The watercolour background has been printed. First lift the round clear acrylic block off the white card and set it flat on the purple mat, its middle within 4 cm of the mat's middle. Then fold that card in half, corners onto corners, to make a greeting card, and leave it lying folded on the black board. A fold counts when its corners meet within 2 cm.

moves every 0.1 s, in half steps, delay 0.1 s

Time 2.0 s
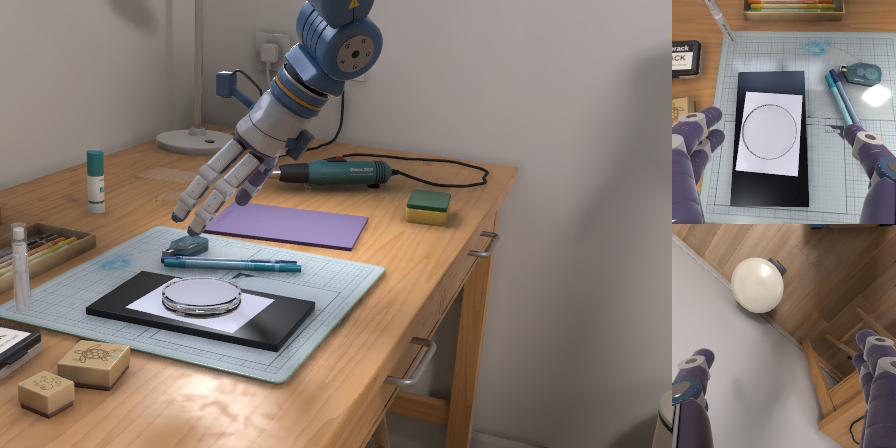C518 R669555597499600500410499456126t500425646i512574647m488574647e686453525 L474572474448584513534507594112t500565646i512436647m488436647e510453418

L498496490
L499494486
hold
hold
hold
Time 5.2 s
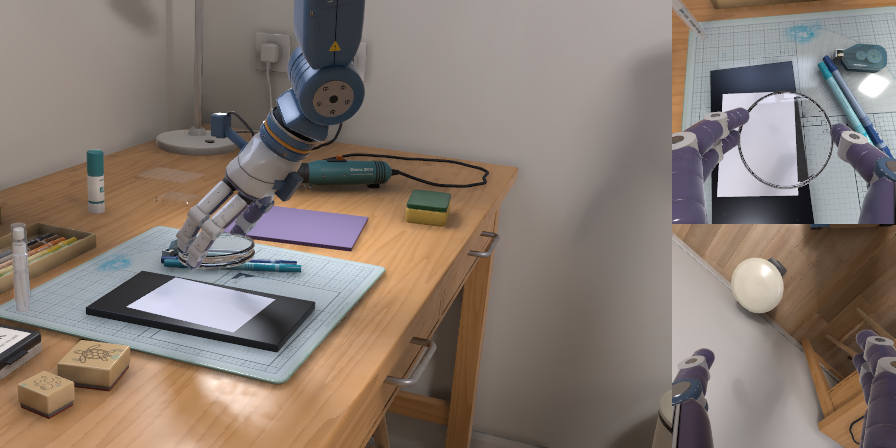C518 R669555597499600500410499456126t500425646i512574647m488574647e686453525 L473582483451584521550507587078t500551645i512460647m488452646e513458434

L524486592500538500500
L527494591500538500500
L528500594500538500500
L530506593500538500500
L533510592500540500500
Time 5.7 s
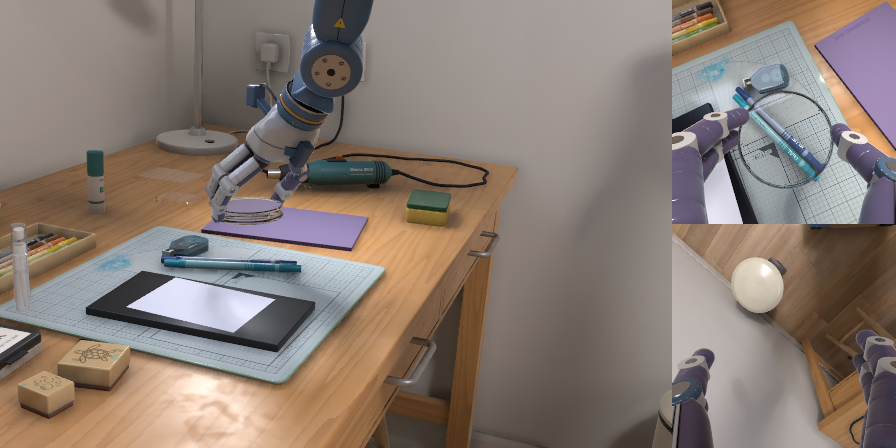C518 R669555597499600500410499456126t500425646i512574647m488574647e686453525 L479579507459585535574508567078t500551645i512460647m488452647e522457448

L533518587500540500500
L531520587501540498500
L527520591504538497500
L524520592505538498500
L523524576504534500500
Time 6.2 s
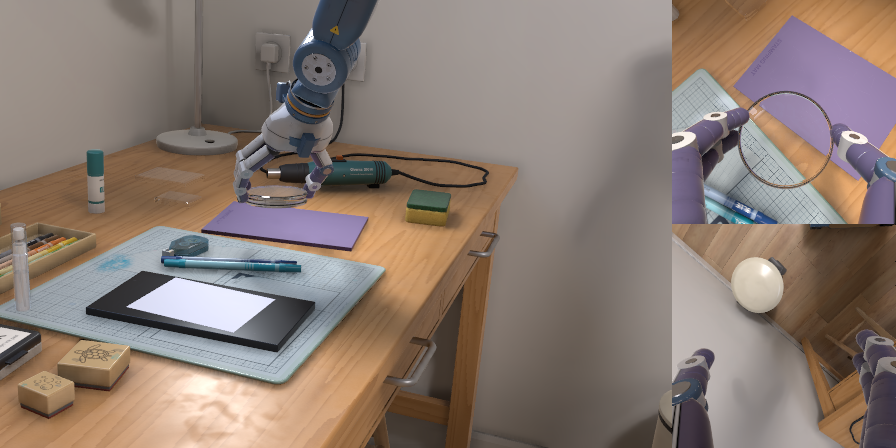C518 R669555597499600500410499456126t500425646i512574647m488574647e686453525 L486584538476585546594508534078t500551645i512460647m488452647e533472465

L521524554504528500500
L516512524504516500500
L509500500503506499500
hold
L505496487
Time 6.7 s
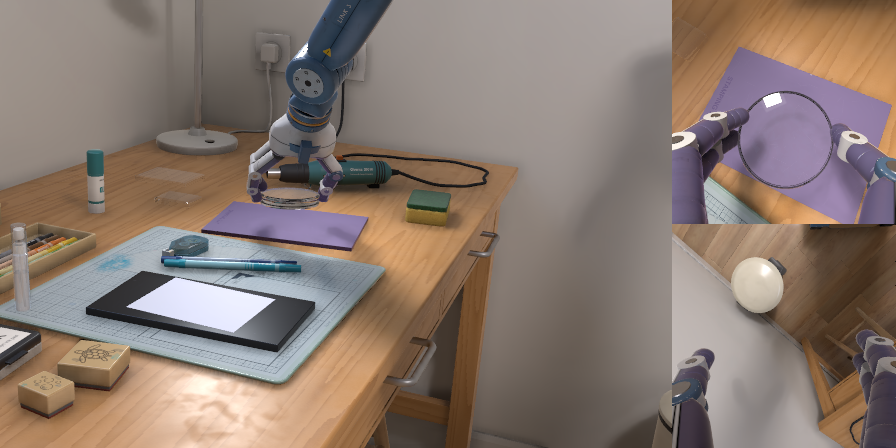C518 R669555597499600500410499456126t500425646i512574647m488574647e686453525 L490588550485585550598507518078t500551645i512460647m488452647e535482468

L504498488
L505514494504500500500
L508530497
L510530494
L509522491
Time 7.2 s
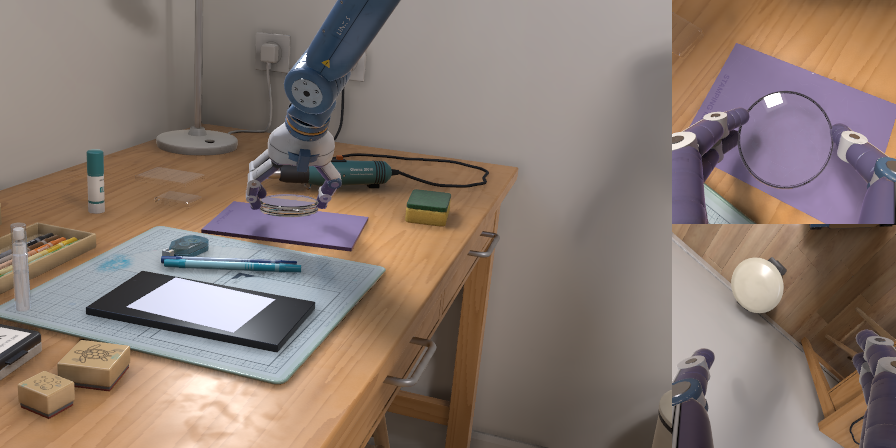C518 R669555597499600500410499456126t500425646i512574647m488574647e686453525 L489593552485585551598507518078t500551645i512460647m488452647e536490468

L509512487
L510506485
hold
L511498483503502499500
hold
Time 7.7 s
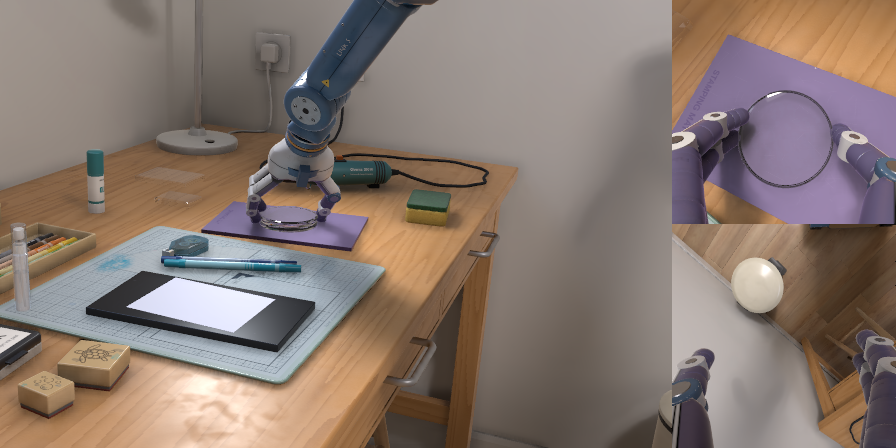C518 R670555597499600500410499456126t500425646i512574647m488574647e686453525 L489597552484584551598508518078t500551645i512460646m488452647e536494468

hold
Lt500490500i500506500m500510500
L508494484t500497500i500502500m500503500
L509482482t500501500i500499500m500499500
L509466475t500503500i500497500m500497500
L505444464500502500500t500505500i500494500m500495500
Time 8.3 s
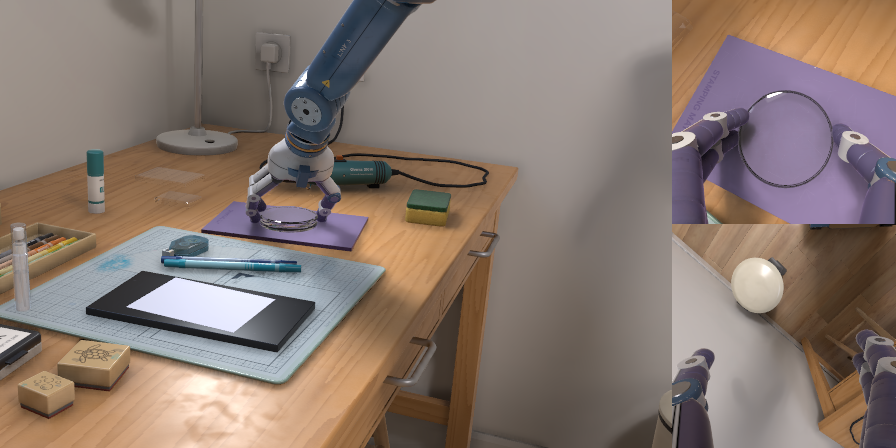C518 R669555597499600500410499456126t500425646i512574647m488574647e686453525 L489596552484584552598507518080t500552645i512460646m488451647e536492468

L504432450496506498500t500515500i500478500m500484500
L497432433492512498500t500510500m500489500
L489440417485516499500t500506500
L482452405482518500500
L478466400480518499500t500499500
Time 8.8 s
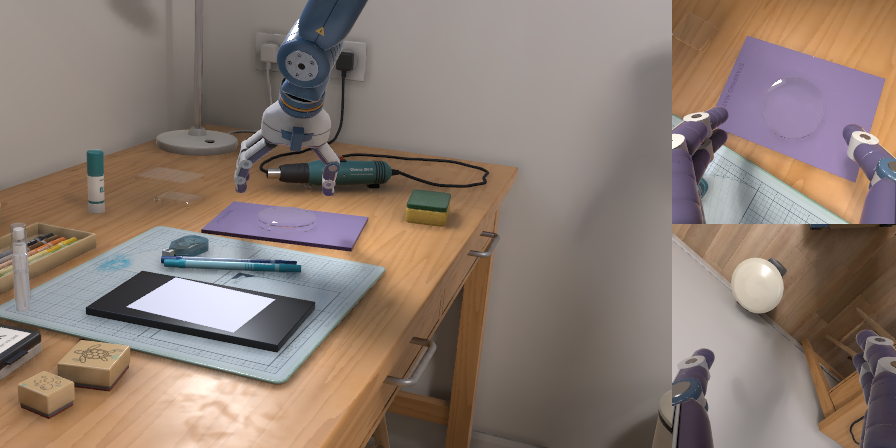C518 R669555597499600500410499456126t500425646i512574647m488574647e686453525 L488581539488587547599508510108t500564646i512440647m488438647e530470462

L475474397479518500500
L473482393478518500500
L472490390478518500500
L471494388477518501500
L472500390477516501500
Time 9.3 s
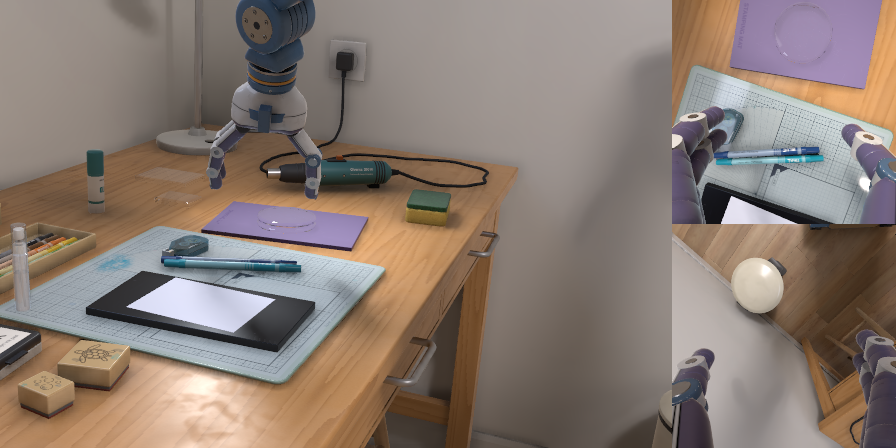C518 R669555597499600500410499456126t500425646i512574647m488574647e686453525 L482575514495594533599508492108t500563646i512438646m488438647e520459446

L472504390475516500500
L472506390475516500500
L473508389475516500500
L473514389477516501500
L475516389477516501500
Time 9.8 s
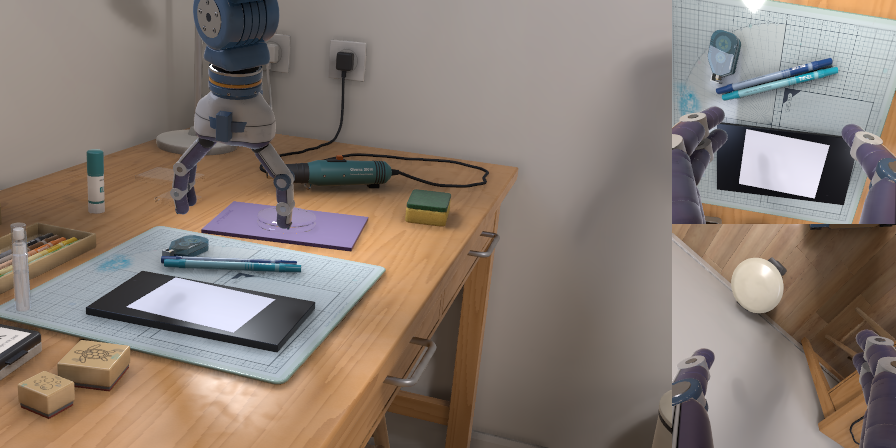C518 R669555597499600500410499456126t500425646i512574647m488574647e686453525 L475577487500599516597504475108t500563646i512438646m488438647e511459431

L479516403479514500500
L485514422481512501500
L492508451
L497498476
hold
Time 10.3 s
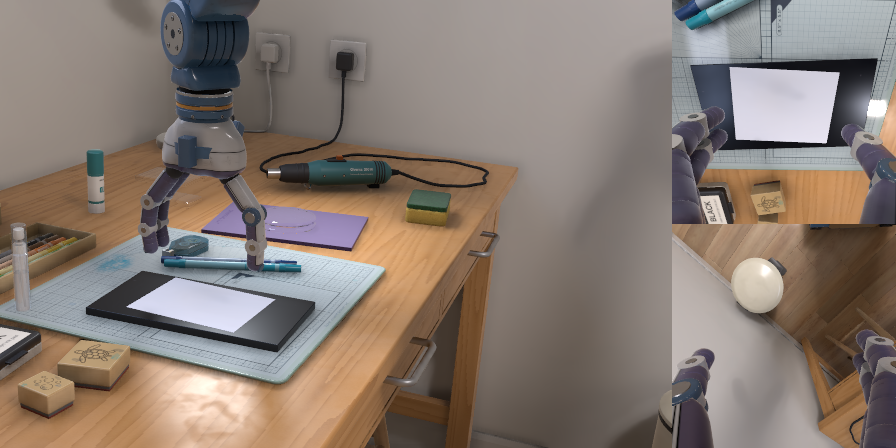C518 R669555597499600500410499456126t500425646i512574647m488574647e686453525 L470583468501600501593500463108t500563646i512438646m488438647e507463422

L504494488
L504500488
L503526490497500501500
L504552493
L503554495
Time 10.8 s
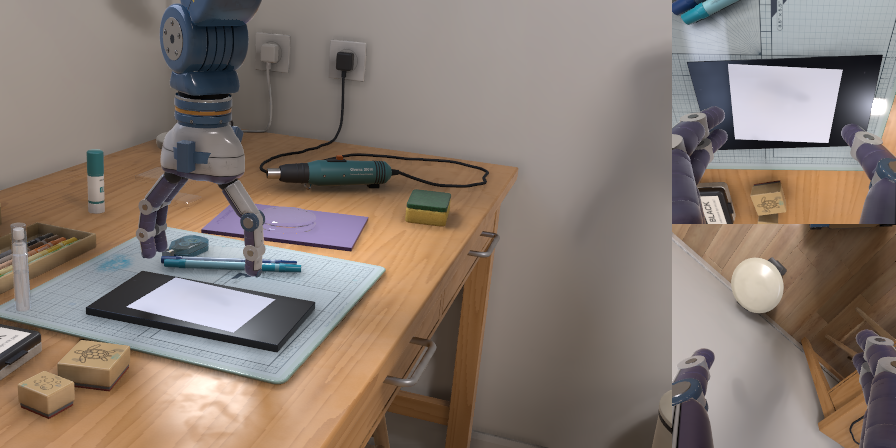C518 R669555597499600500410499456126t500425646i512574647m488574647e686453525 L470587467500600500593500462108t500563646i512438646m488438647e508467427

L501540494499498502500
L502526492
L505514491
L506506489
hold
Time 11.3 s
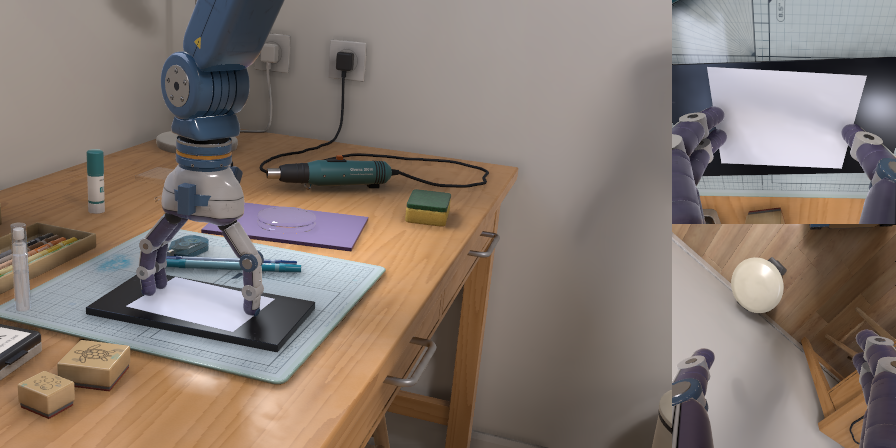C518 R670555597499600500410499456126t500425646i512574647m488574647e686453525 L470596468499600500593501463108t500563646i512438646m488438646e508472432

hold
Li500501501
Li500508500m500508500
Lt500499500i500522502m500522502
Lt500484502
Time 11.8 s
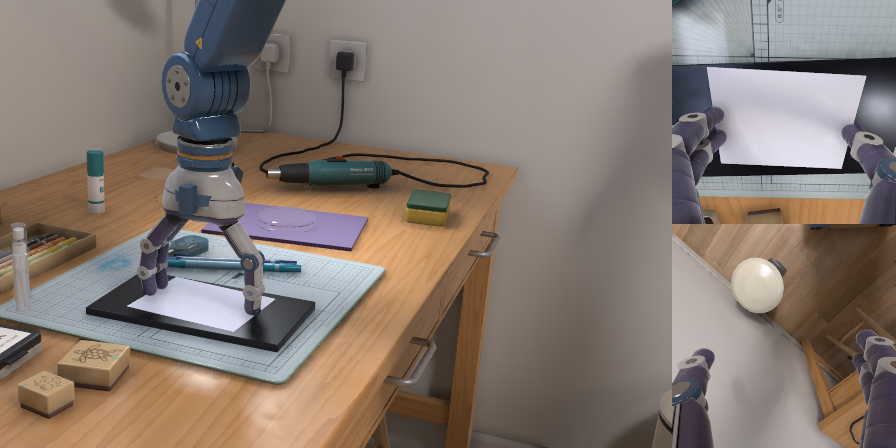C518 R670555597499600500410499456126t500425646i512574647m488574647e686453525 L470596468500600500593501463108t500564645i512439646m488439646e508472432

Lt500479503i500522502m500522502
Li500518500m500522500
Lt500483501i500514499m500522499
Lt500478500m500513498
Lt500474500m500506500
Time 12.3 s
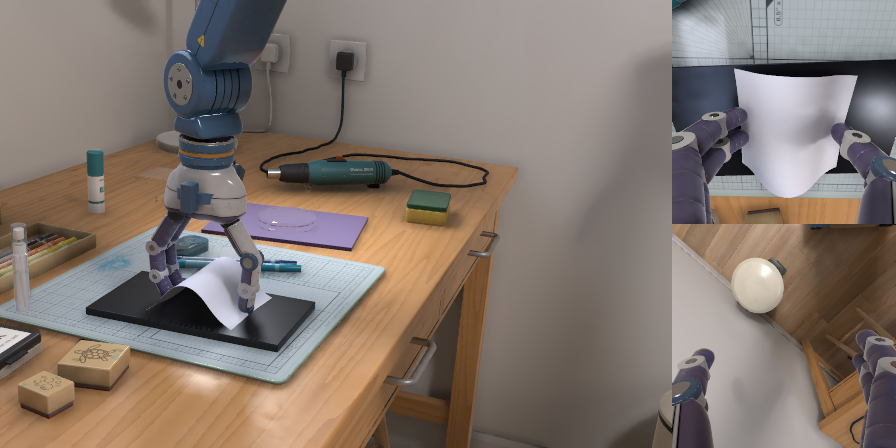C518 R670555597499600500410499456126t500425646i512574647m488574647e686453525 L470595469500600500593501463071t500550647i512461647m488462647e508471432

Lt500471498m500502500
Lt500470495
L498510487t500475494
Lt500490495
Lt500510501
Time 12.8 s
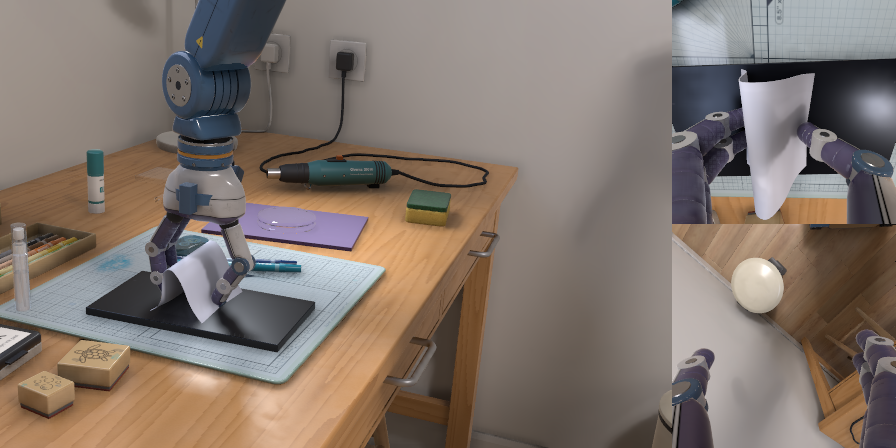C518 R670555597499600500410499456126t500425646i512574647m488574647e686453525 L470595469499600501593501463036t500517642i512464646m488464646e508472432

Lt500518503
Lt500517503
Lt500513502
Lt500496501i500506501m500505501
L504500484t500490501i500512501m500511501
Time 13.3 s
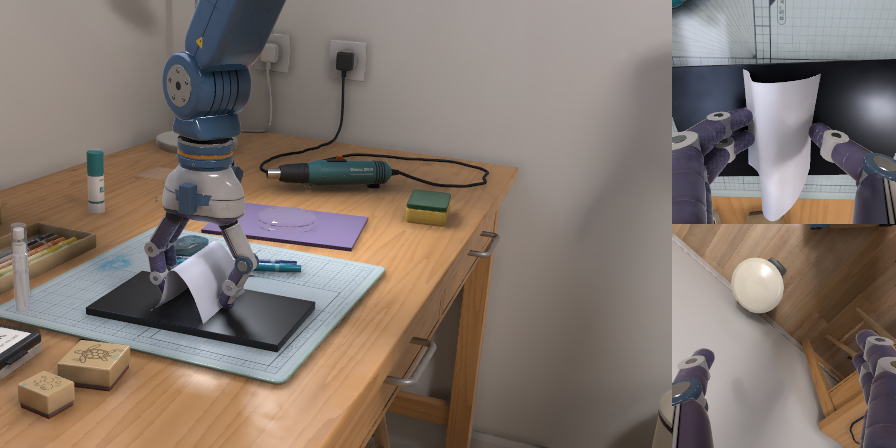C518 R670555597499600500410499456126t500425646i512574647m488574647e686453525 L470595469499600501593501463051t500532645i512464646m488465646e508472432

L504496484m500511501
L503494486t500488500i500512500m500512500
L502494488t500488500i500513500m500512500
Lt500489500i500513500m500512500
Lt500494500i500512500m500512500
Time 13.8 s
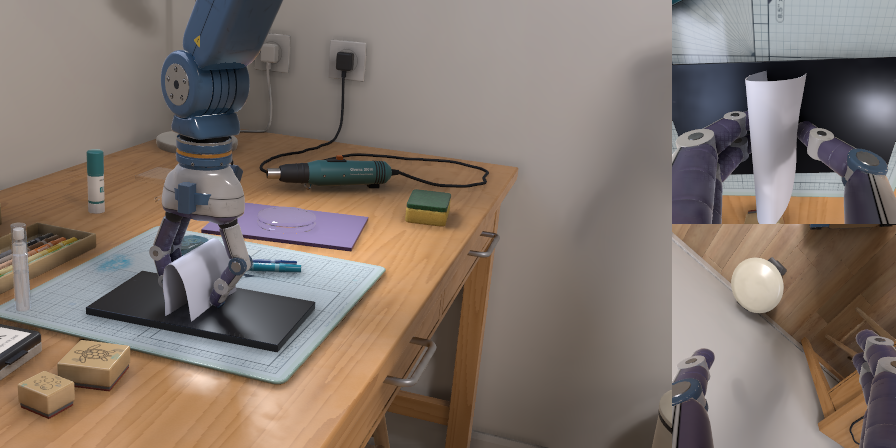C518 R669555597499600500410499456126t500425646i512574647m488574647e686453525 L470595468500600500593500463018t500516646i512480647m488481647e508471431

L504494488t500496500i500507500m500505500
Lt500499499i500503499
Lt500494498i500503498m500502499
Lt500491497i500506498m500505498
Lt500490497i500507498m500507498
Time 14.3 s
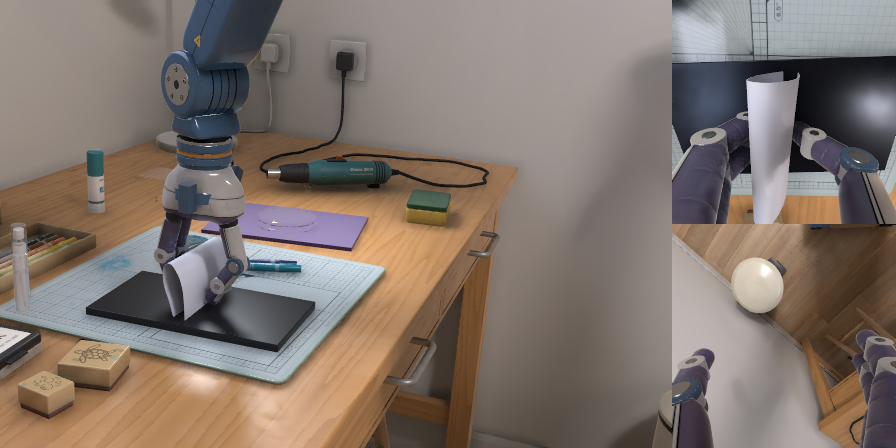C518 R669555597499600500410499456126t500425646i512574647m488574647e686453525 L470595468500600500593500463007t500512645i512488646m488487647e508471431

Lt500493497m500506498
Lt500496499
Lt500498499i500502499m500502499
Lt500499500i500501500m500501500
Li500500501m500500501
L502494492t500500501m500499500
hold
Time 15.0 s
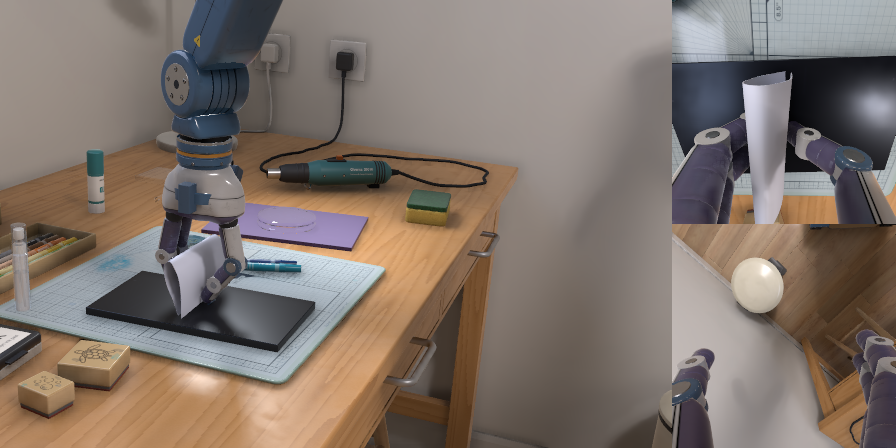C518 R669555597499600500410499456126t500425646i512574647m488574647e686453525 L470595468500600500593500463000t500508644i512490646m488490646e508471431

hold
Lm500500501
L503494490
hold
Lm500501500
hold
Lt500504501i500497501m500497501
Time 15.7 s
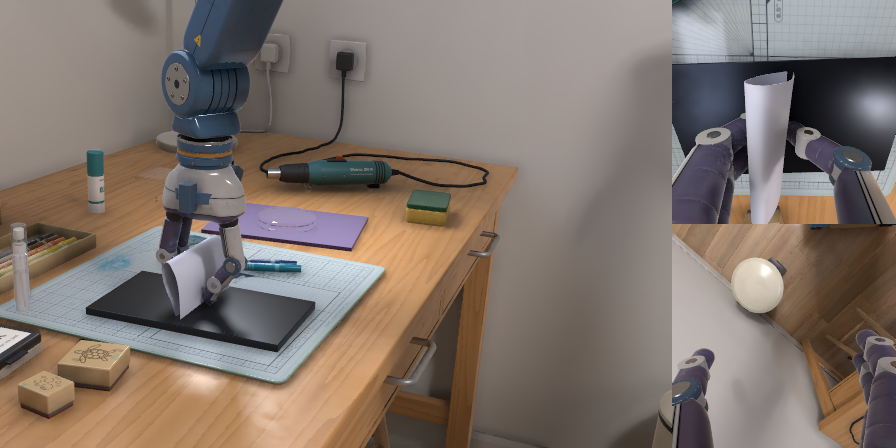C518 R669555597499600500410499456126t500425646i512574647m488574647e686453525 L470595468500600500593500463001t500508645i512490647m488489647e508471431

L503490490t500520503i500481502m500482502
Lt500536501i500467501m500470501
L503490490t500538499i500463499m500467500
Lt500530497i500472498m500472498
L502490492t500516498m500483498
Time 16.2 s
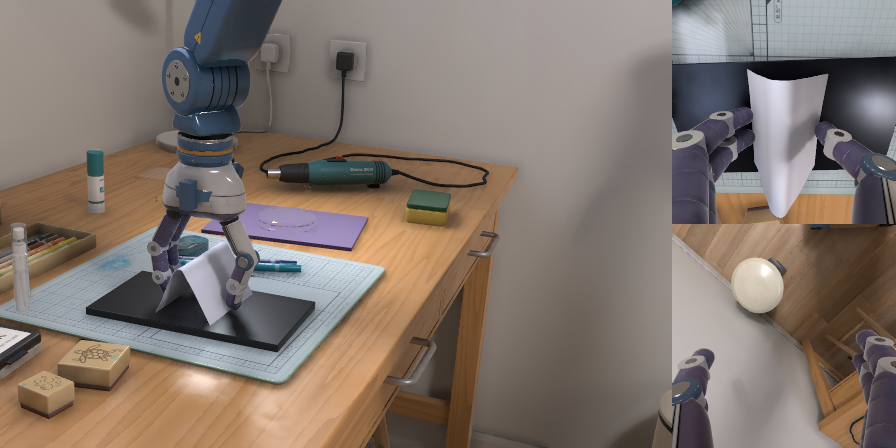C518 R669555597499600500410499456126t500425646i512574647m488574647e686453525 L470594468500600500593500463066t500543647i512459648m488460648e508470430

L503482490
L503468490t500502500
L502462488
L502462488
L504472488
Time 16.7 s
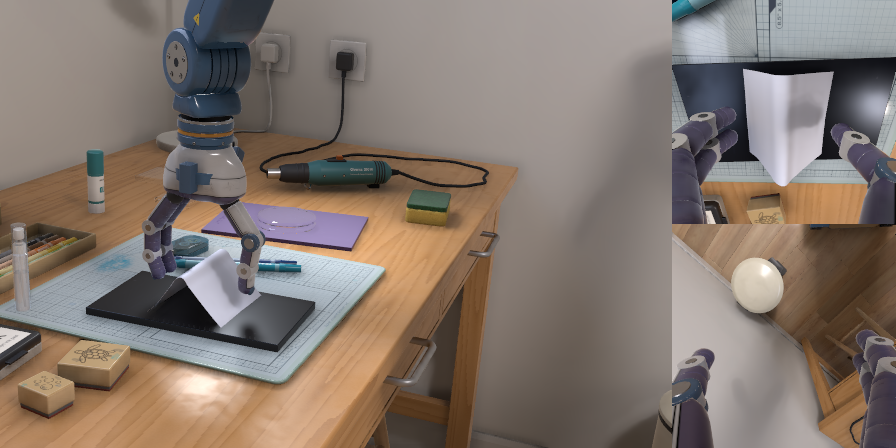C518 R669555597499600500410499456126t500425646i512574647m488574647e686453525 L470588468500600500593500463088t500553646i512448647m488448647e508466426

L501484489
hold
hold
hold
L503498490
L503502490
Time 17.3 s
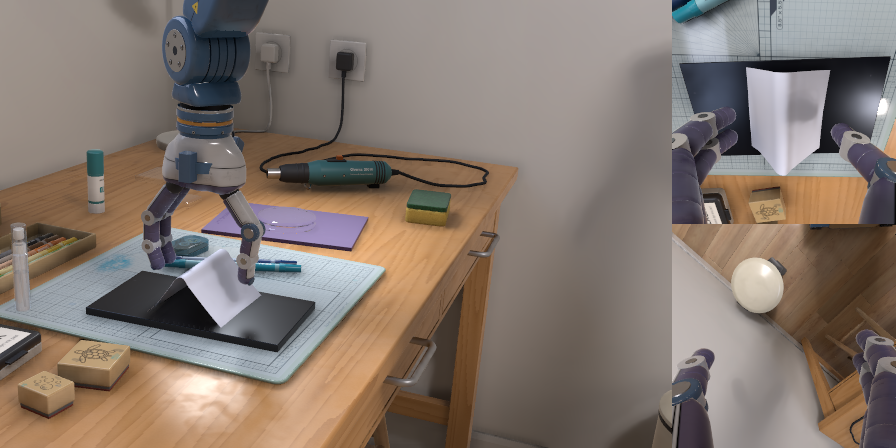C518 R669555597499600500410499456126t500425646i512574647m488574647e686453525 L470587468500600500593500463088t500553646i512448647m488448647e508465426

hold
L503496490
hold
hold
Lt500479500i500519500m500519500
Lt500476501i500518501m500518501
